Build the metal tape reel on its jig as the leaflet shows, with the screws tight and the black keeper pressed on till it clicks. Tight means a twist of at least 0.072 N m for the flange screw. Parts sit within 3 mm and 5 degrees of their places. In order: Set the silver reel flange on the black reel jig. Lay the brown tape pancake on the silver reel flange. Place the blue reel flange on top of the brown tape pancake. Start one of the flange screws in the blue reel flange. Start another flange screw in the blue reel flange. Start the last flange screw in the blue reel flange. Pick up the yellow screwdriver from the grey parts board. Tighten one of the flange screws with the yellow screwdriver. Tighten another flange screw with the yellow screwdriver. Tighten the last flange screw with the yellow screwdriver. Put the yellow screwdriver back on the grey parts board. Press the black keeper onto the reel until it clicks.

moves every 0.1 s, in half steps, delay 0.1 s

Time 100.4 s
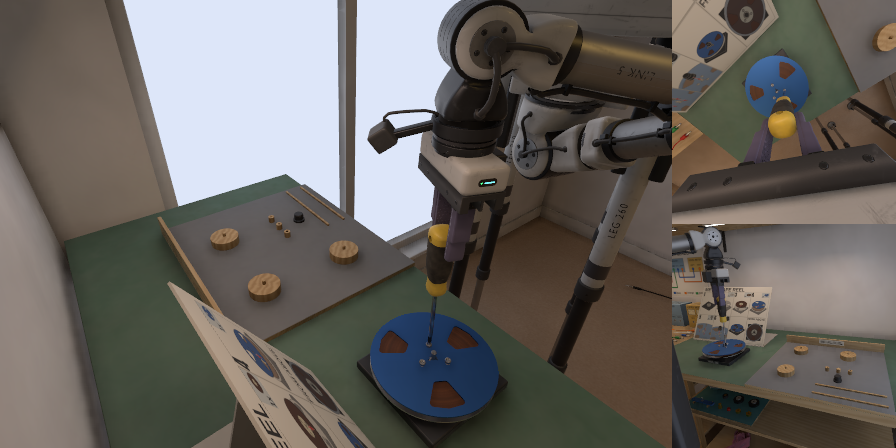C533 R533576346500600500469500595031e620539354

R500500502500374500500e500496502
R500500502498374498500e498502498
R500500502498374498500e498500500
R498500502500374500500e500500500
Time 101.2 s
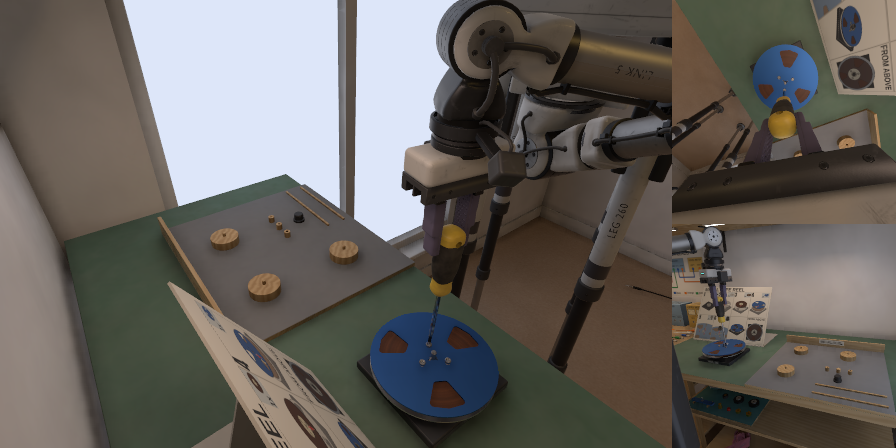C533 R533576347500600500414500449031e620539354

R500500500500428500500e498504498
R500508500500462500500
R500512500
R500510500
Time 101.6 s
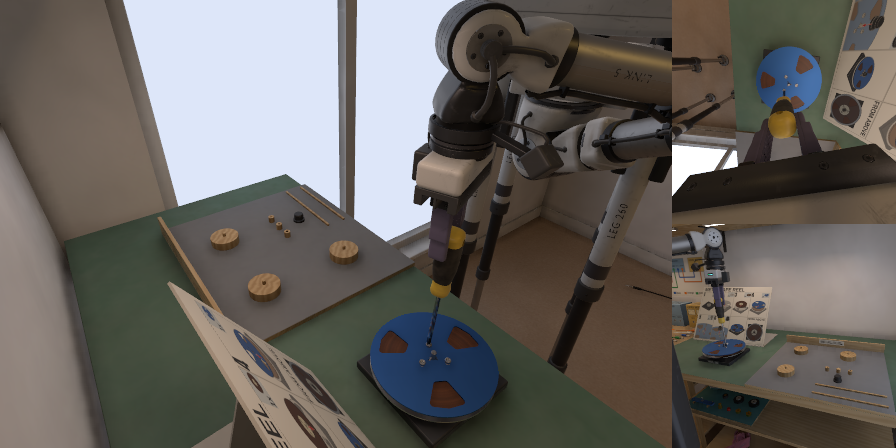C533 R533577346500600500444500417031e620539354

hold
hold
R500506500500548500500
R500506500500596500500
R502506498502622500500
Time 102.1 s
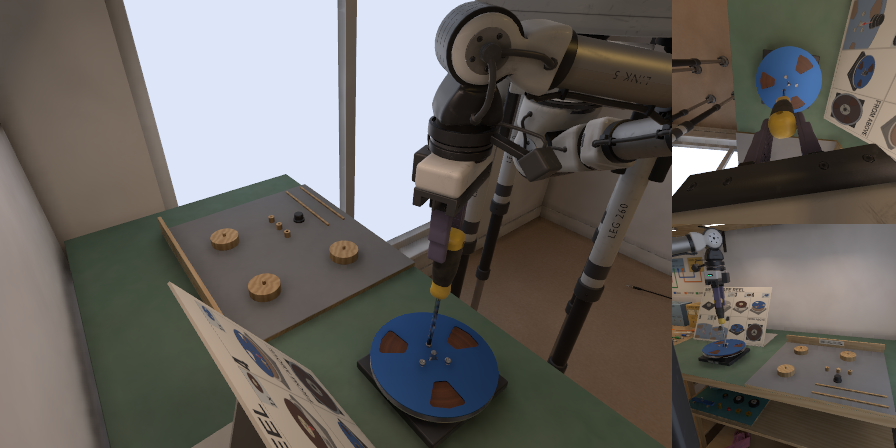C533 R533577347500600500435500424031e620540353

R502506498502624500500
R502506498502626500500e496526488
R500506498500626500500e498514494
R500506498500624500500e500504498
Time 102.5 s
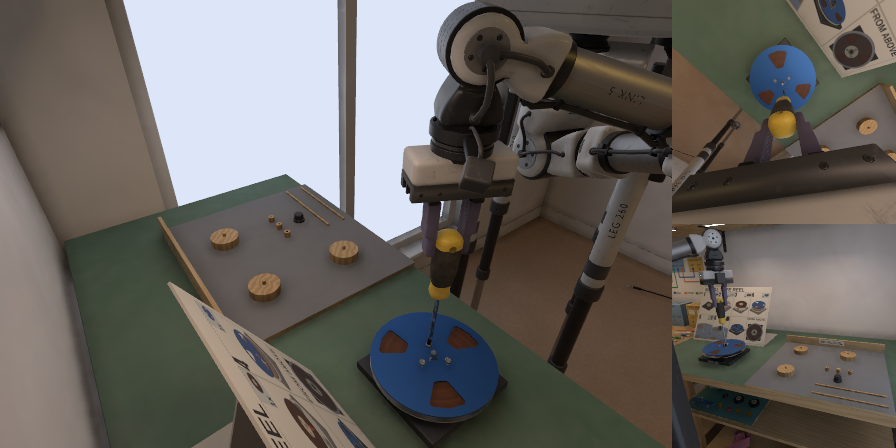C533 R533577346500600500400500499031e618548349

R500506498500624500500e502500500
R500506498500626500500e502502500
R500506498500626500500e500502500
R498506496500626500500e498506498
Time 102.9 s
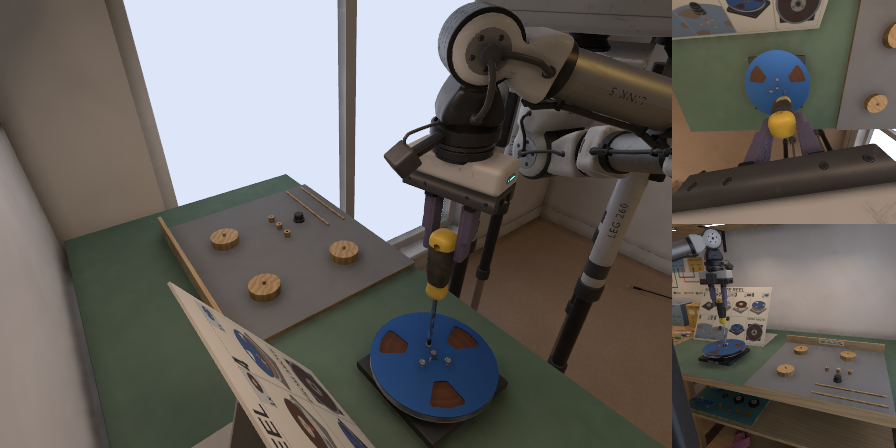C533 R533577346500600500435500576031e618548349

R498506496500624500500e500498500
R498506498500624500500e498506496
R498506498500624500500e500498500
R498506498500626500500e498502500
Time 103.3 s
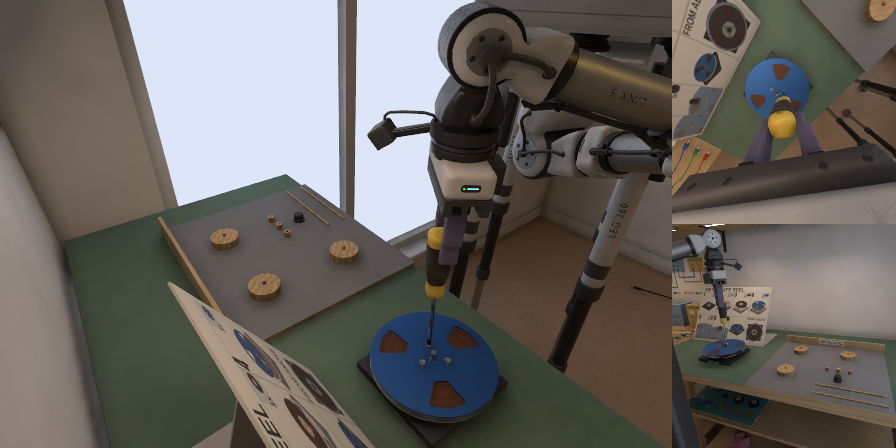C533 R533577346500600500527500596031e618548349

R498506498500626500500e502496502
R498506500498626500500e498506498
R498506500500624500500e500500500
R498506500500626500500e500500500
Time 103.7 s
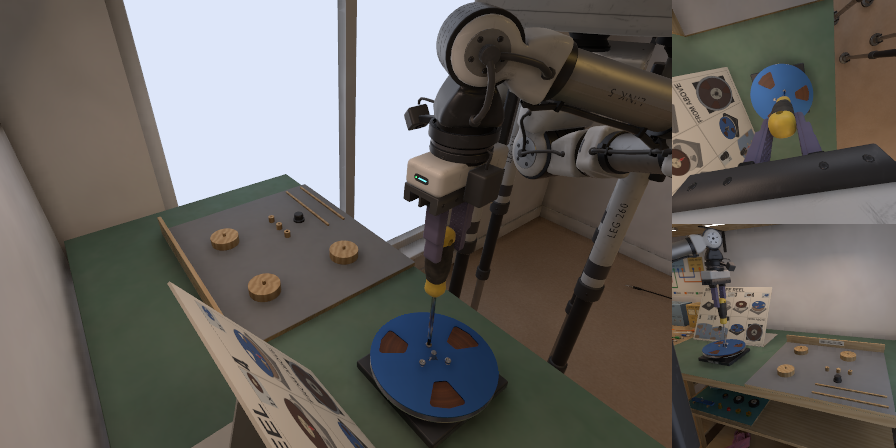C533 R532577346500600500586500551031e618548349

R498506500500626500500e502500500
R498506500500626500500e500504498
R498504500500614500500e500500500
R498498500500562500500
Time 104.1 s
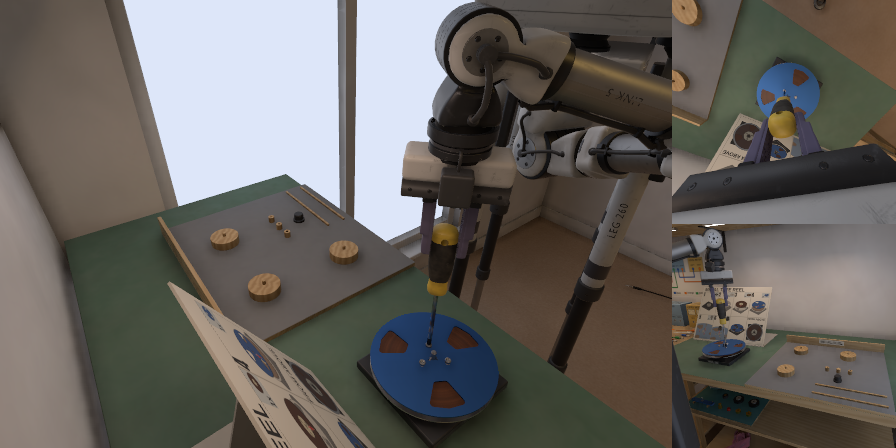C533 R532577346500600500594500466031e617548349

R498492500500500502500
R500492498498438502500
R500494498498398502500
R502498498500380500500e510464518
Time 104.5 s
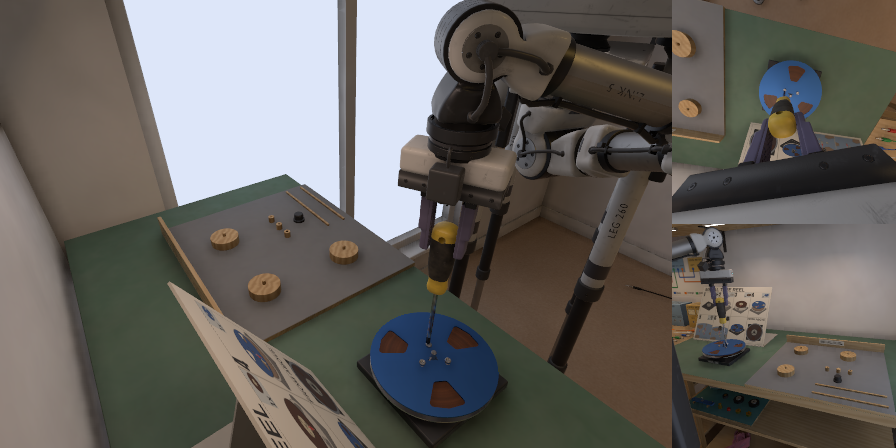C533 R532576346500600500591500458031e618546350

R502500498500376500500
R502500498500374500500e504482510
R502498500500374500500e500500500
R502500500500374500500e502500500
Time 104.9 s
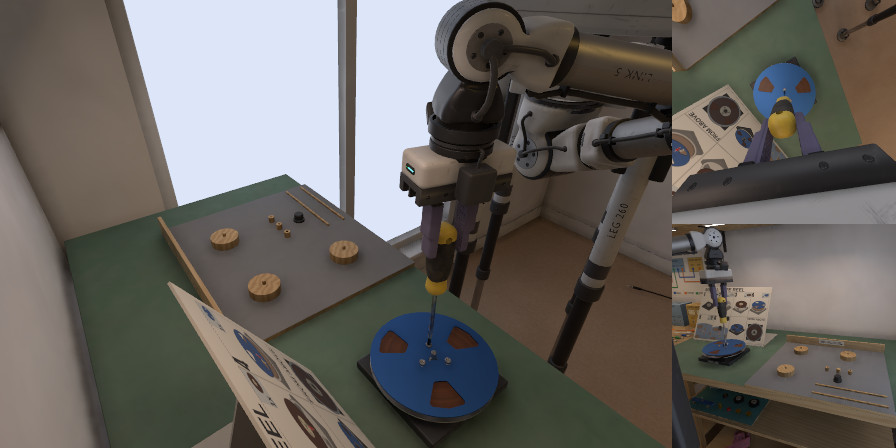C533 R532576346500600500591500542031e620539354

R502500500500374500500e500500500
R502500502500374500500e500502500
R500500500500374500500e500500500
R500500500498374500500e500500500
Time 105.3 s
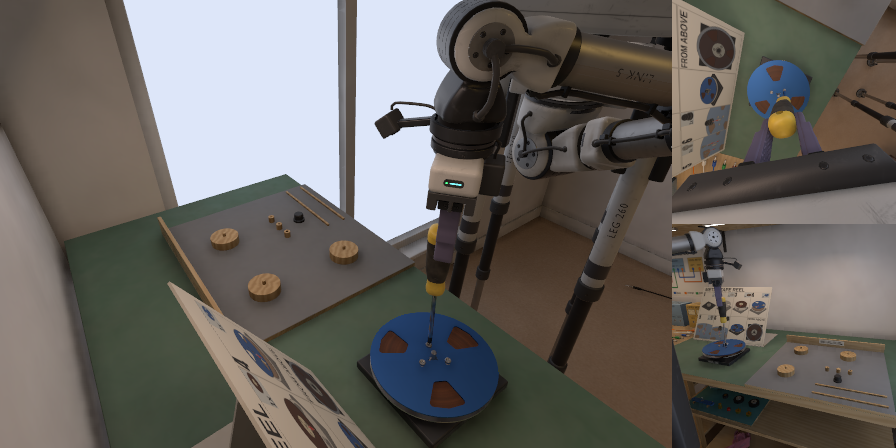C533 R533576346500600500524500597031e620540354

R502498502498374500500e502494504
R502500502500376500500e502498502
R502500502500374500500e498502498
R500500502500374500500e498498500
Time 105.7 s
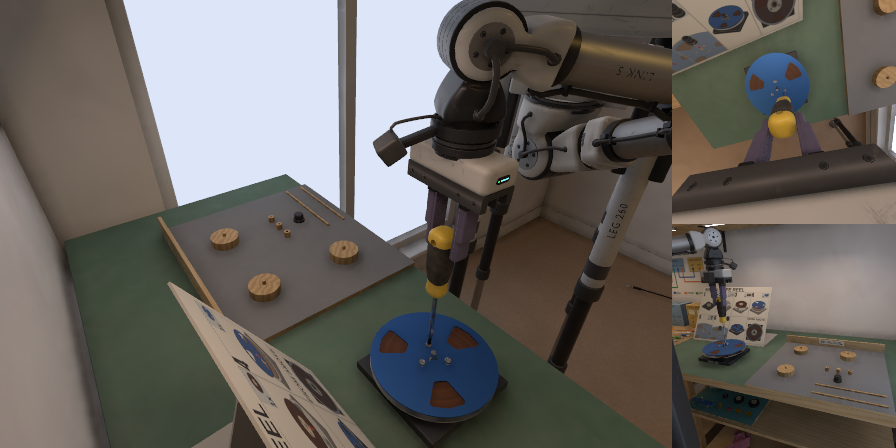C533 R533576346500600500439500579031e620539354

R498500502500374500500e498500500
R500498502500374500500e498502498
R500500502500374498500e498500500
R498500502500374498500e498494502
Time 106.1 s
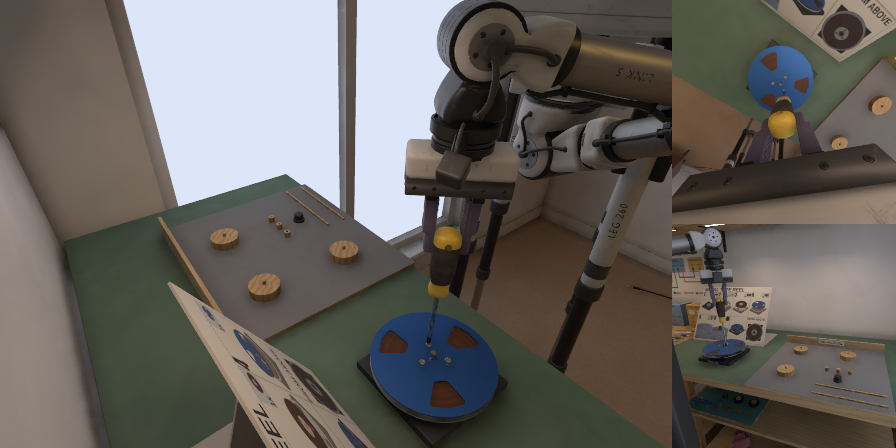C533 R533576346500600500400500502031e620539354

R498500502498380500500e496506496
R498498500498402500500
R500502500500428500500
R500506500500460500500
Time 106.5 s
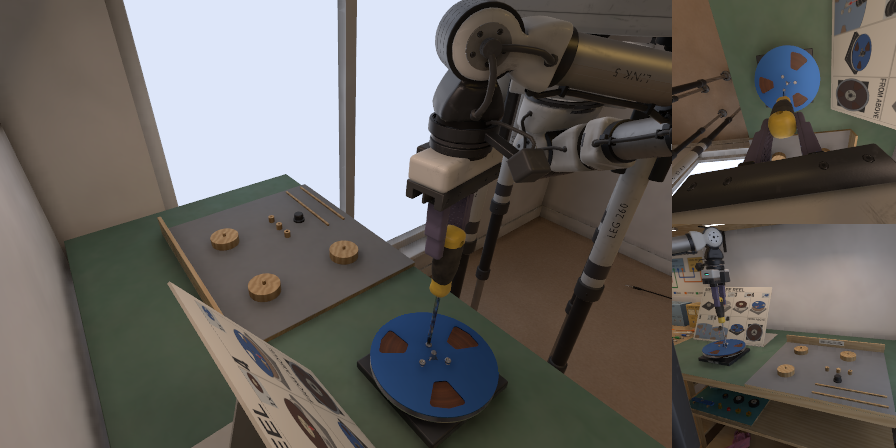C533 R532576347500600500430500429031e620539354

R500512500
R500510500500498500500
hold
hold
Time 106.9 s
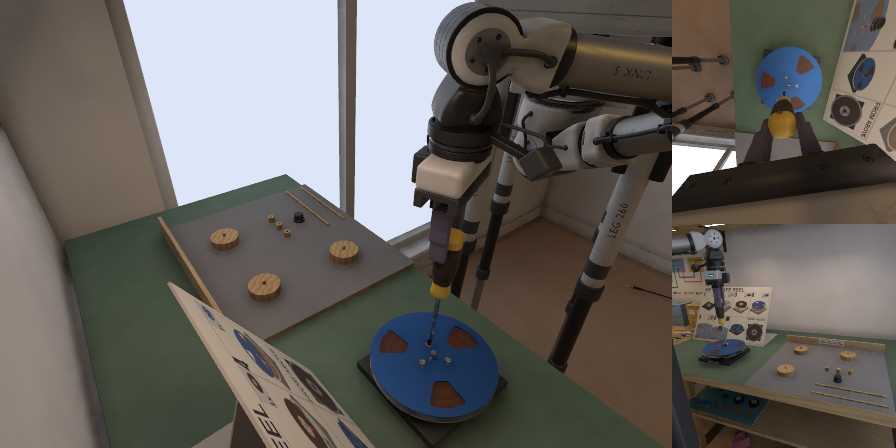C533 R533577347500600500444500417031e621537355

hold
R500506498502548500500e496530484
R500506498502594500500
R500506498502616500500
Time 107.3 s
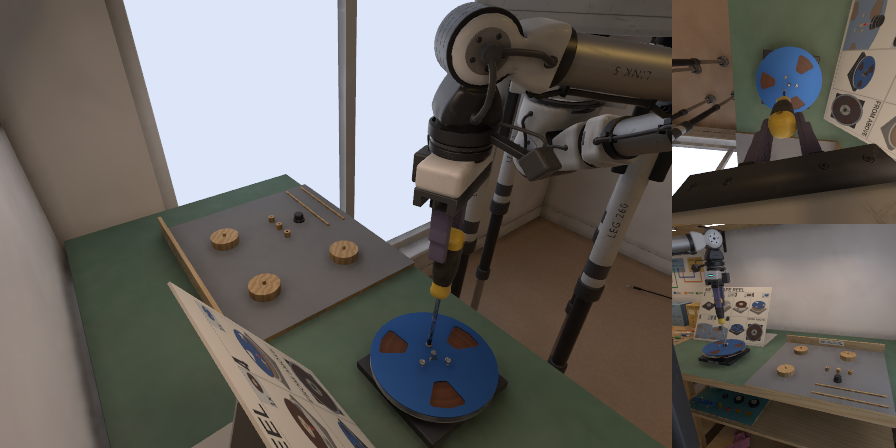C533 R533577347500600500436500423031e620539354

R502506500502618500500
R502506500500618500500
R502506498502618500500e498522490
R500506498502618500500e502502500
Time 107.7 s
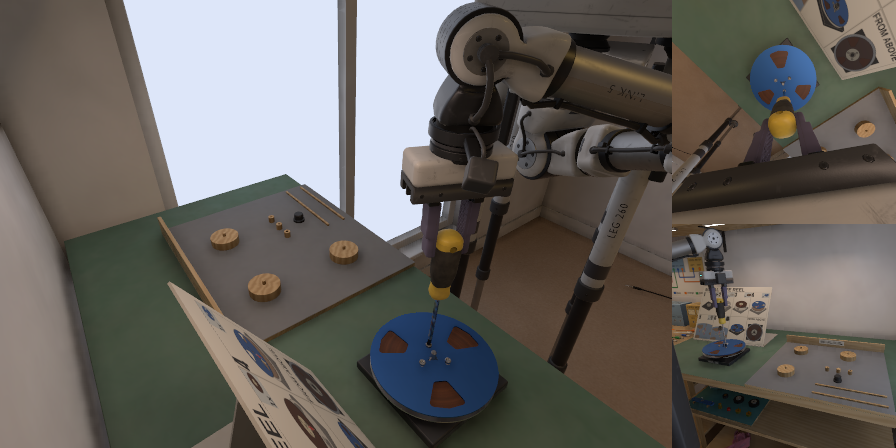C533 R533577347500600499400500494031e618547350

R500506498502610500500e504496502
R500500500500560500500
R500494500500500500500
R500492500500438500500
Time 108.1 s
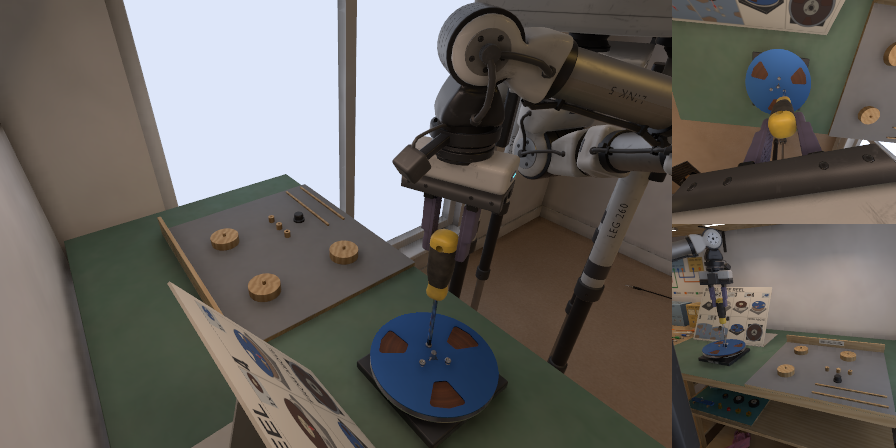C533 R533577346500600500418500558031e619547350

R500492500500398500500e506470514
R500498502500378500500e506468516
R498500502500376500500e506470516
R498500502500374500500e502480512
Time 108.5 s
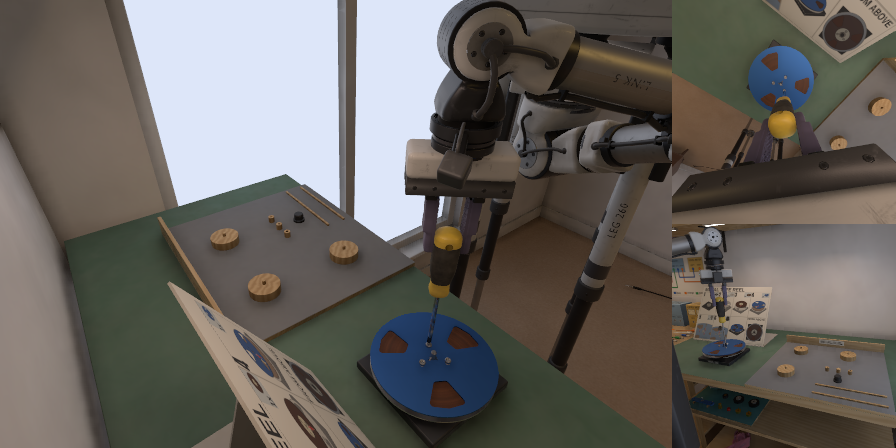C533 R533576346500600500400500501031e620542352

R498498500500378500500e500488506
R500500500500402500500e500488506
R500500500500432498500
R500508500500464498500
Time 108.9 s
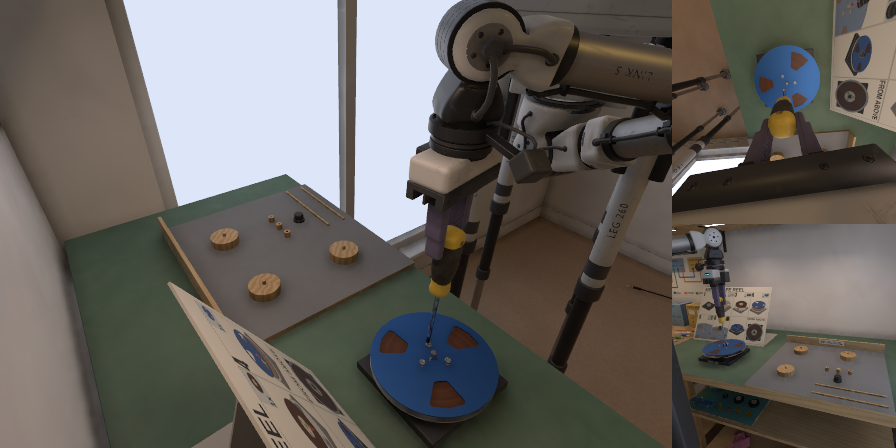C533 R532576346500600500431500427031e620538354

R500512500
R500510500
hold
R500506500500500500500
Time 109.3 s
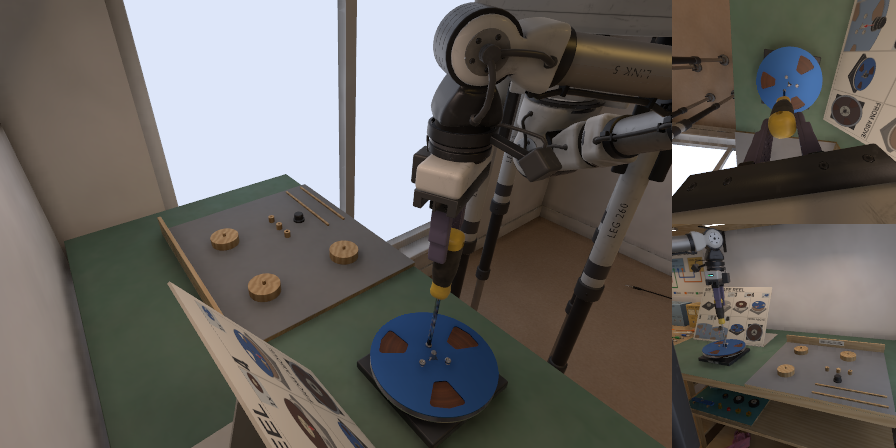C533 R533577347500600500444500417031e620536355

hold
hold
R500508500500548500500
R500508500502594500500
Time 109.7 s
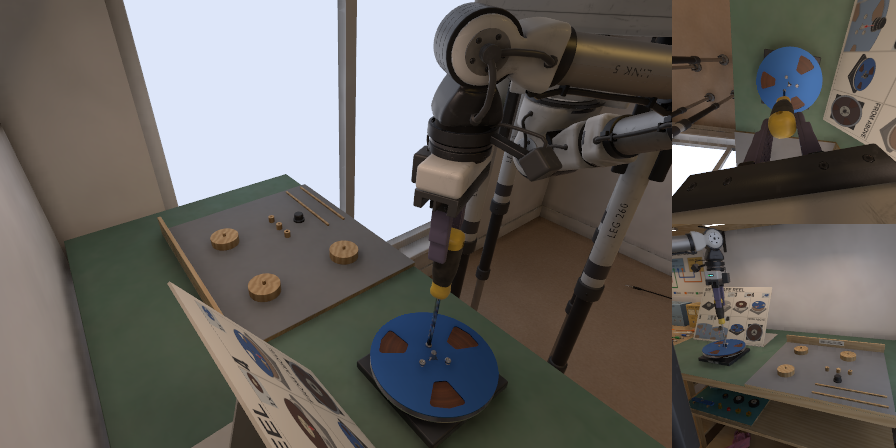C533 R533577347500600500444500417031e621536355

R500508498502618500500e492556470
R502508498502620500500e490556472
R502508498502620500500
R502508498502620500500e498524490
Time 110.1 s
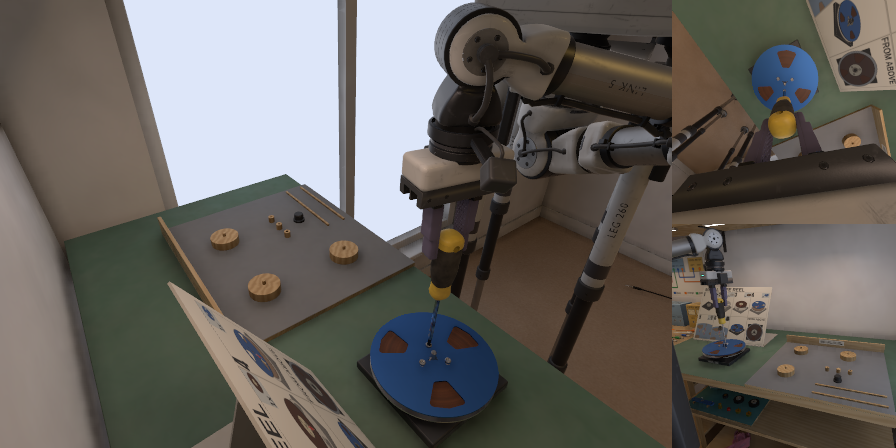C533 R533577347501600500403500475031e619545351

R500508498502620500500e500516494
R500508498502620500500e502502500
R500508498502622500500e502506498
R500508498502622500500e504500500
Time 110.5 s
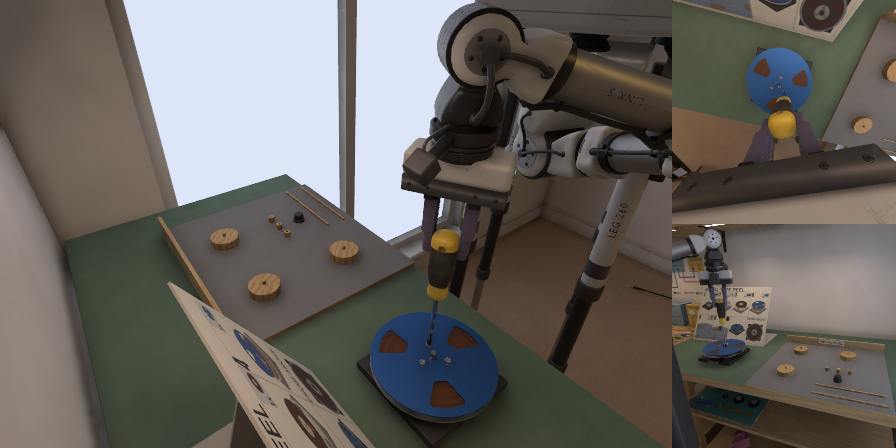C533 R533577346500600499416500555031e618548349

R498508498500620500500e500506498
R498508498502620500500e500502500
R498508498502620500500e498510496
R498508498500620500500e500504498
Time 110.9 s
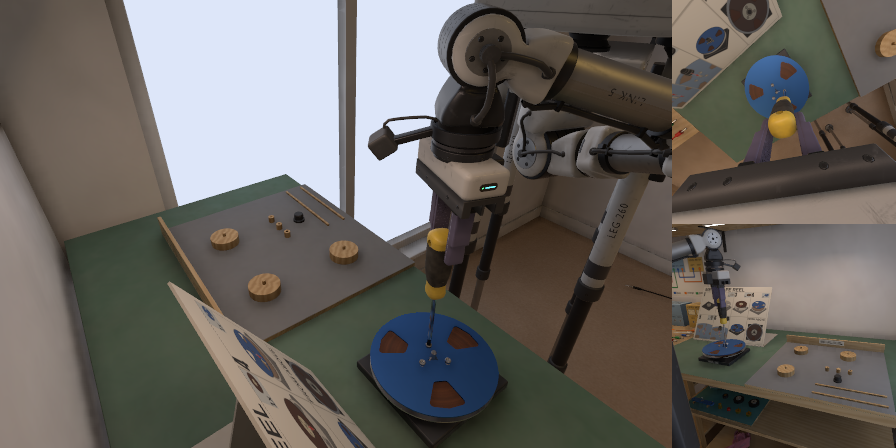C533 R533577346500600500496500600031e618548349

R498508498500620500500e496508496
R498508498500620500500e500500500
R498508498500622500500e498504498
R498508500500620500500e500500500
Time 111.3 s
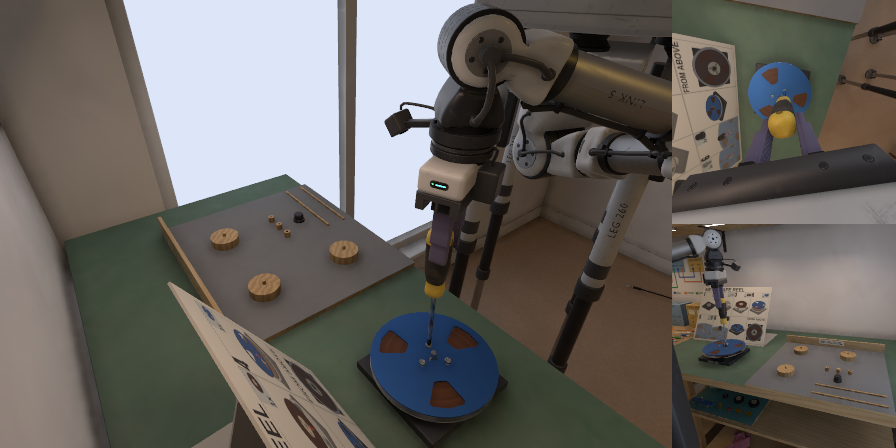C533 R533577346500600500571500570031e618548349

R498508500500614500500e496508496
R498508500500604500500e500500500
R498508500500590500500e500502500
R498508500500578502500e500508498
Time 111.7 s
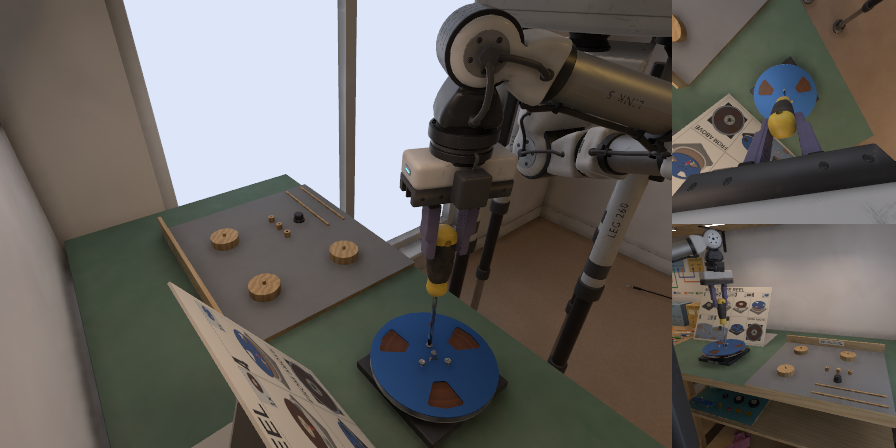C533 R532577346500600500599500510031e618548349

R498508500500562502500e502504498
R496508500500548500500e504490504
R498508500500528500500e506490504
R498508500500514502500
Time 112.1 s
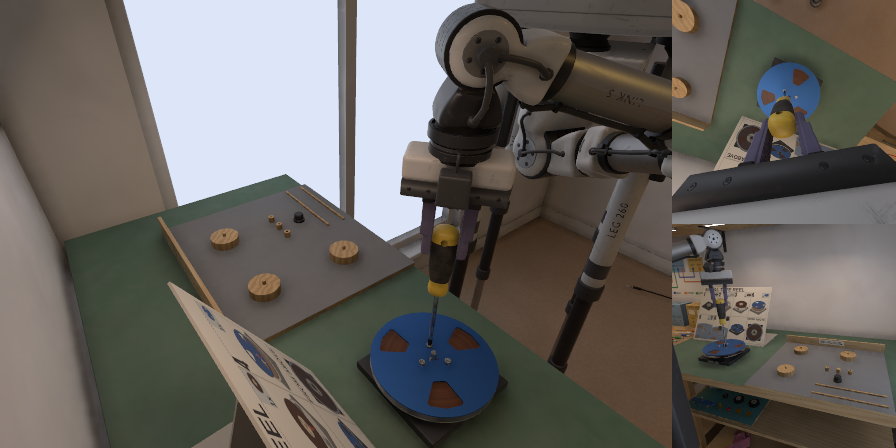C533 R532578346500600500595500467031e618547349

R498508498500506502500
hold
R498508500500502500500
R498508500500490500500
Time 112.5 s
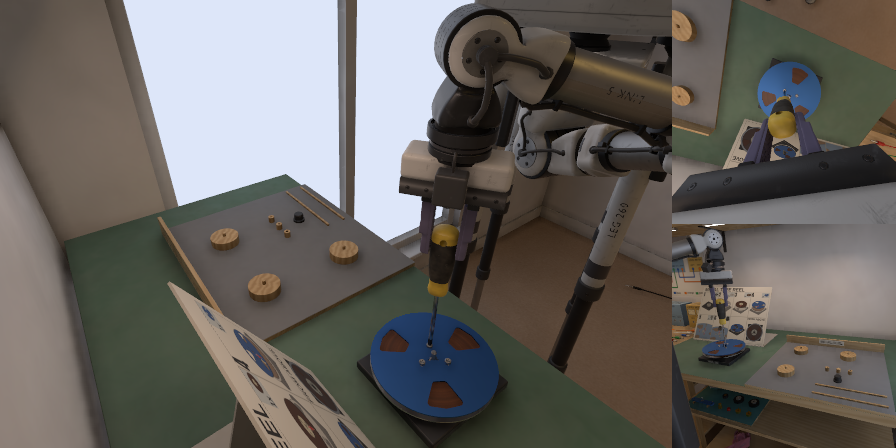C533 R532578346500600500593500463031e618547350

R500504500500478502500
R500494498500474502500
R500484500500468500500
R498472500500440500500
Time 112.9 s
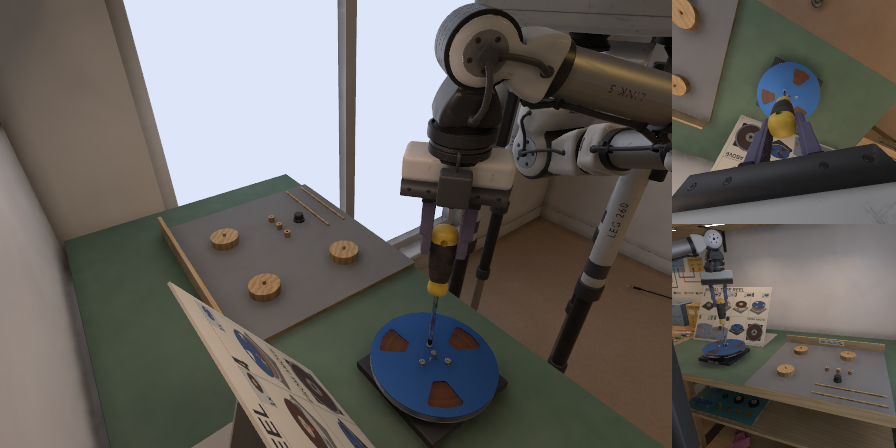C533 R532577346500600500597500475031e618545350

R500468500498408500500
R500466498498388500500e500464520
R500468500500384500500e498476514
R498472498500386500500e492488506
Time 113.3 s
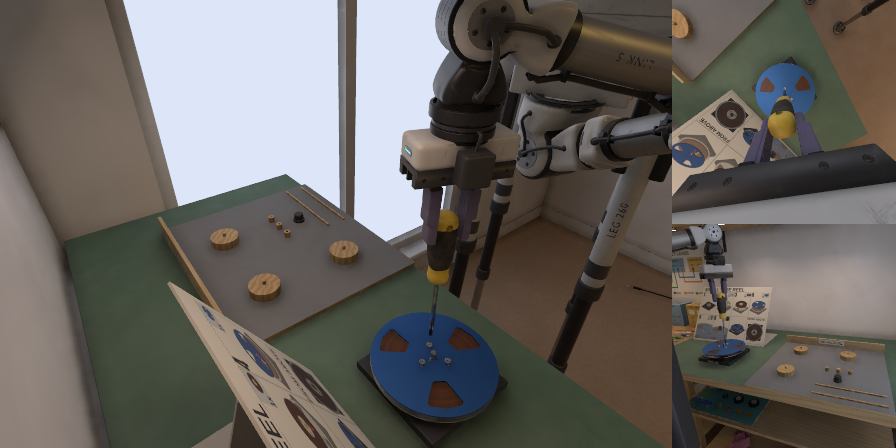C533 R532571346500600499595500532031e619538354

R498476494500386500500e492492502
R496484494498384500500e492492504
R496490494498384500500e494498500
R496494494498384500500e494498500
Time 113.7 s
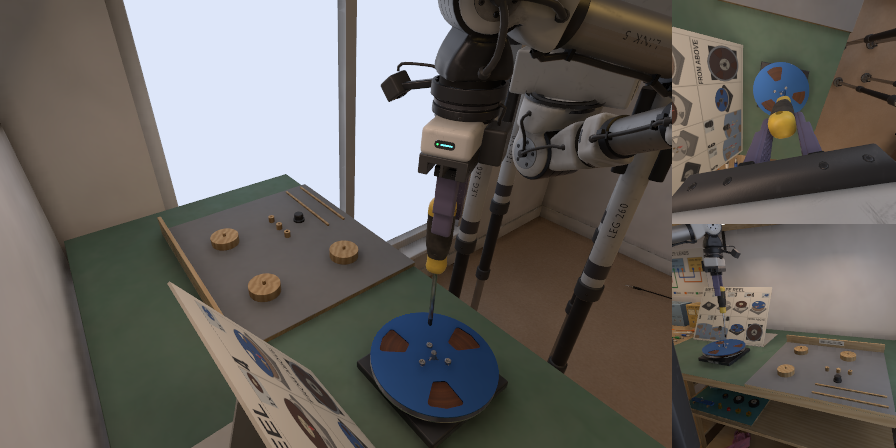C533 R532566345500600500532500595031e617535355

R496496494500386500500e496500498
R498498494500386500500e496492504
R496498494500384500500e496496502
R496498492498384500500e494500500
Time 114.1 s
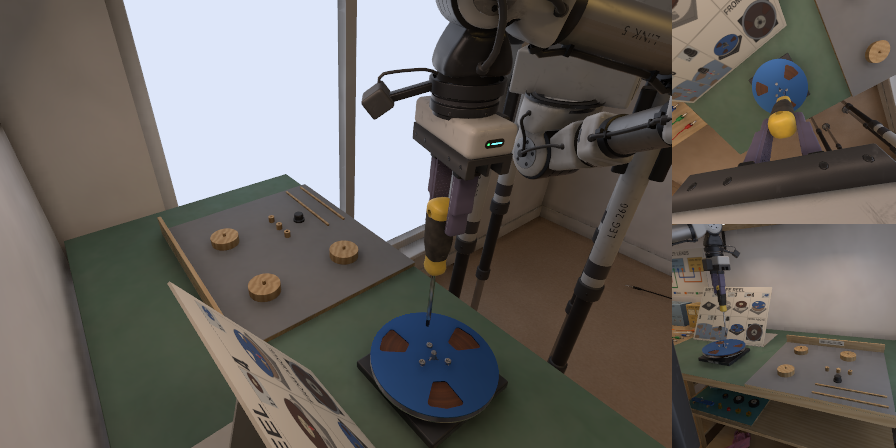C533 R531565344500600500462500593031e616535355

R496498492498384500500e494498500
R496500492500384500500e494502498
R496500492500384500500e494502498
R496500490500386500500e494504496
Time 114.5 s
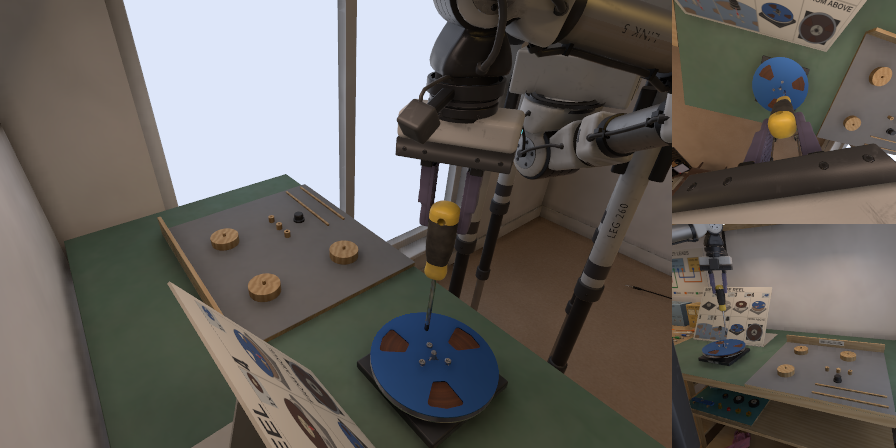C533 R530565342500600500406500535031e615535355

R496500490498386500500e496496502
R496500492498384500500e494498500
R496500492500384500500e492502498
R496500492500384500500e492500498
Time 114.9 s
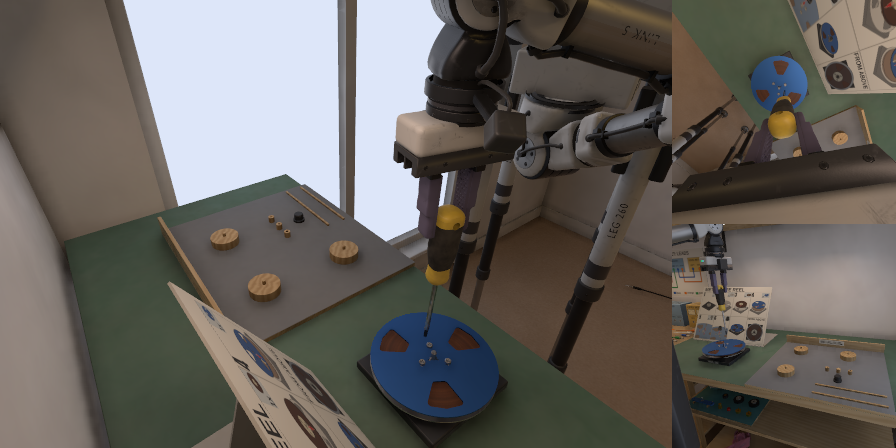C533 R529565340500600500410500456031e614535355

R496500492500388500500e496486508
R496504494500410500500
R498508494500436500500
R500508498500466500500
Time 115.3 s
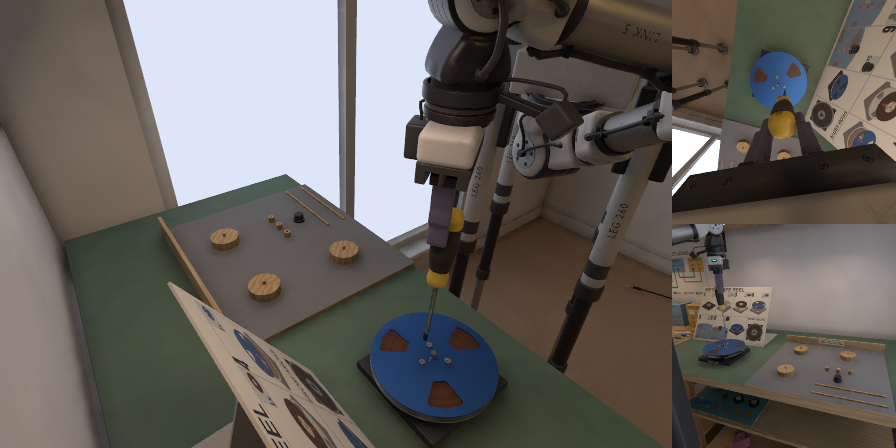C533 R528566339500600500470500404031e613532357

hold
R500500500
hold
hold
hold
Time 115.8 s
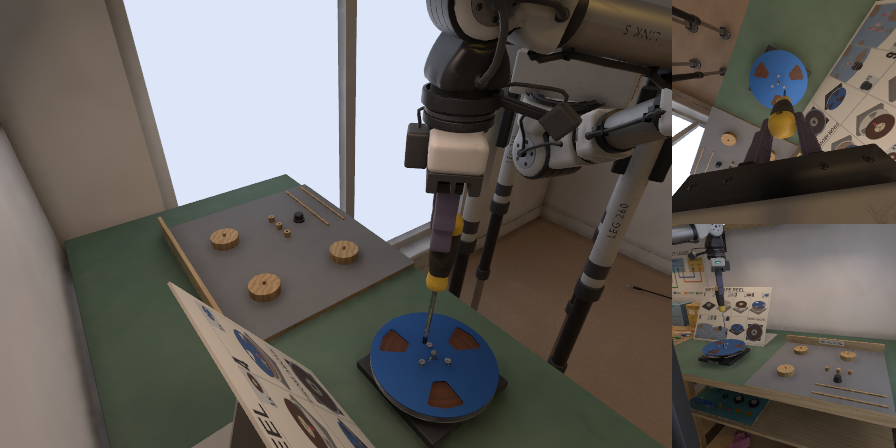C533 R528567338500600500480500402031e614532357

hold
R500516502500512500500
R502532502500526500500
R502538502500532498500
R502532502500528500500
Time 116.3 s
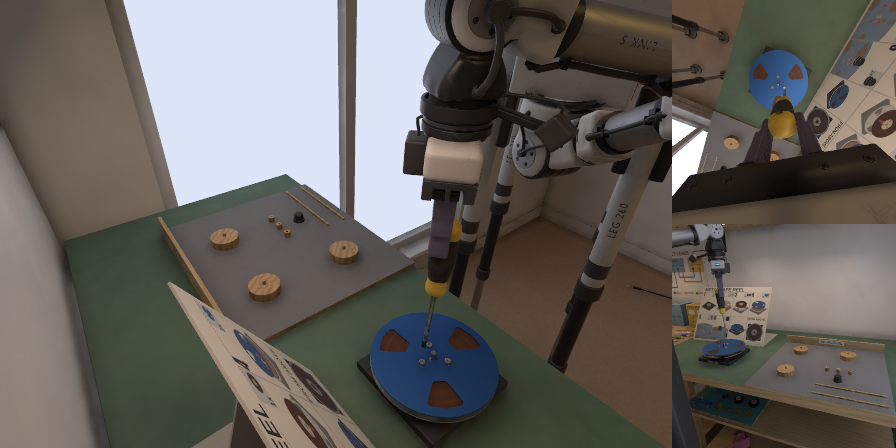C533 R528570339500600500472500404031e614534356

R500524500500516500500
R502518500500506500500
R500514500
R500512500
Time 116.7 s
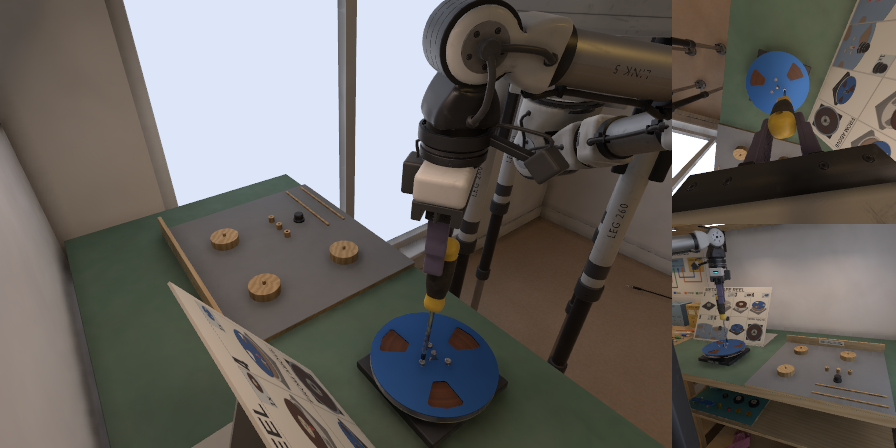C533 R529575339500600500459500409031e615537354

hold
hold
R502504500500548500500
R502504500500596500500
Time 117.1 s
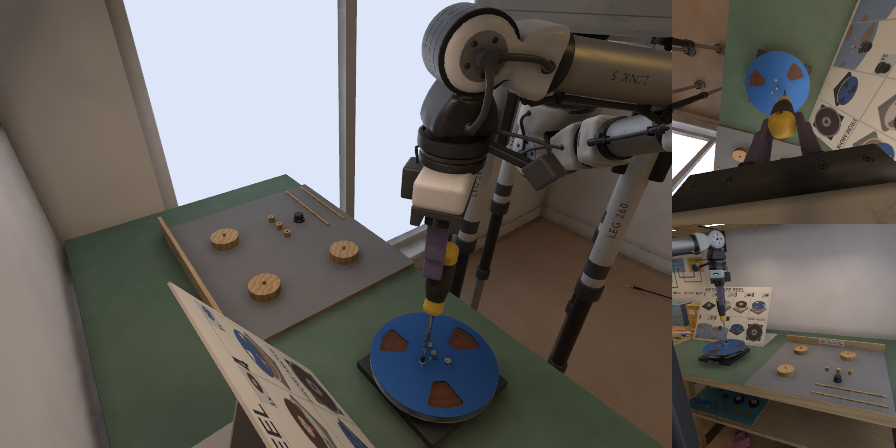C533 R529577339500600500457500410031e615538353

R502504498500622500500e494548476
R502504496502624500500
R502504496502624500500
R500504498502624500500e498522490
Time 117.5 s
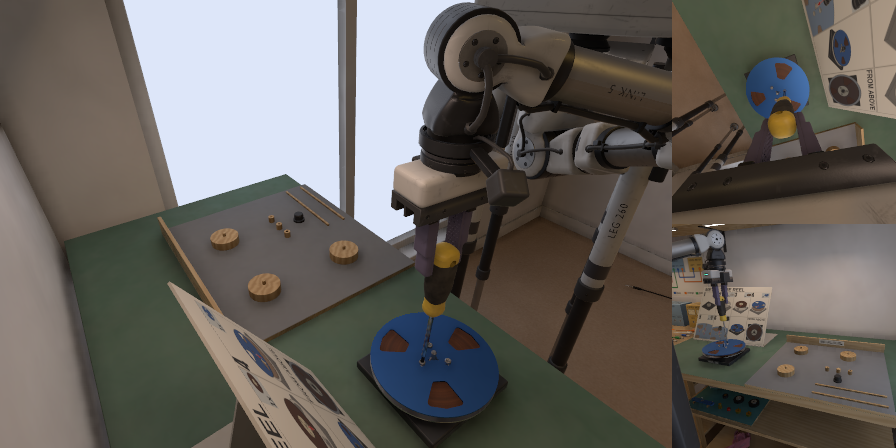C533 R529577338500600500408500462031e614545350

R500504498500624500500e500514494
R500504496502624500500e502502500
R500504496502624500500e502502500
R498504496502624500500e500506498
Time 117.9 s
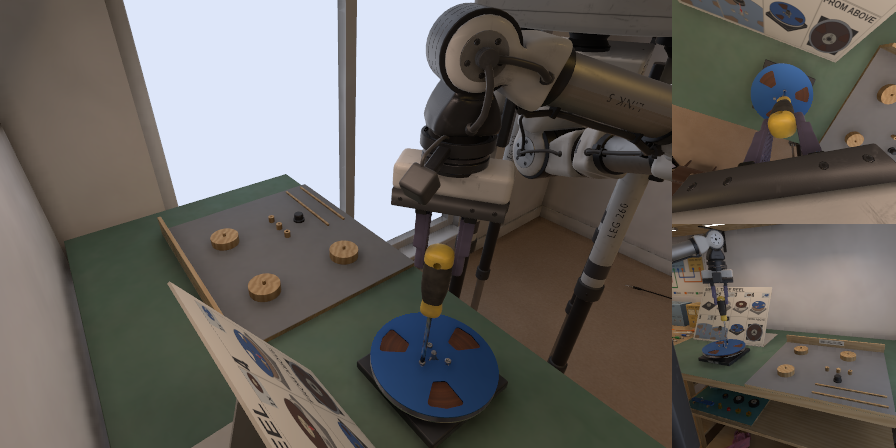C533 R529577338500600499411500546031e614548349

R498504498500624500500e500504498
R498504498500624500500
R498504498500624500500e500498500
R496504498502624500500e498500500
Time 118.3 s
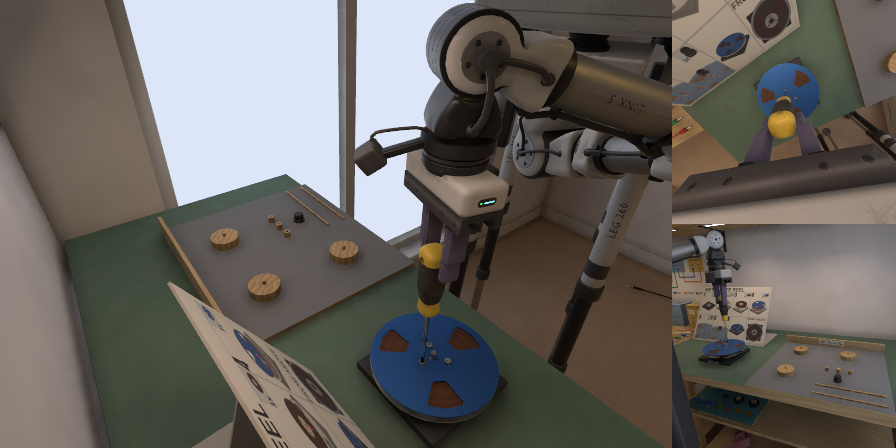C533 R529577338500600500478500598031e613549348

R496504498500624500500e500492504
R496504500500624500500
R496504500500624500500e500500500
R496504500500624500500e500500500
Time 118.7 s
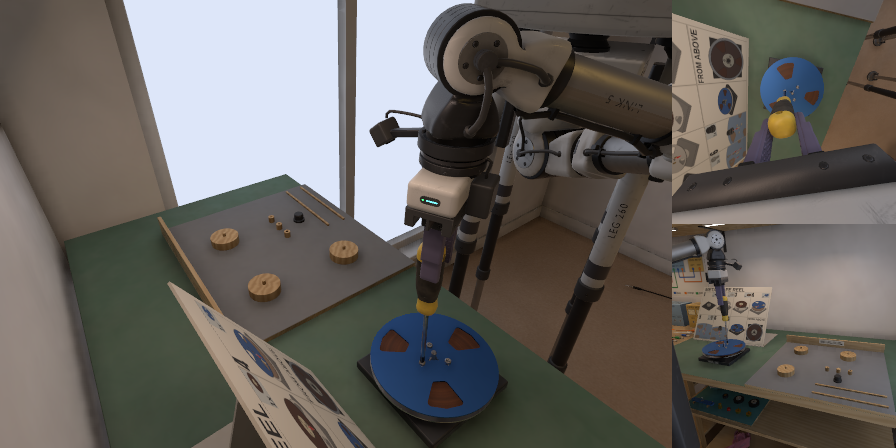C533 R528577338500600500561500579031e613549348

R498504500500624502500e502498500
R498504502500622502500e500500500
R498504502500622502500e502500500
R498502502500614500500e502496502
